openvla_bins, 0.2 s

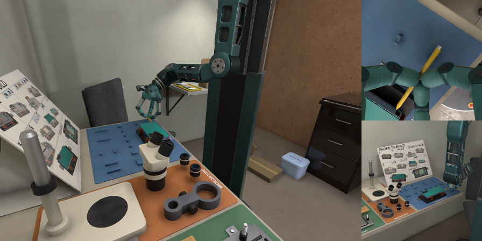R -155 -11 874, -25 94 25, 85 8 53, 3, tips 0 -12 136, 8 4 137, -7 4 137. Base. Camera 1160, 2 -92 -38

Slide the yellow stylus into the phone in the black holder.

130 130 129 127 127 127 0 128 128 128 128 128 128 128 128 128 128 128 128
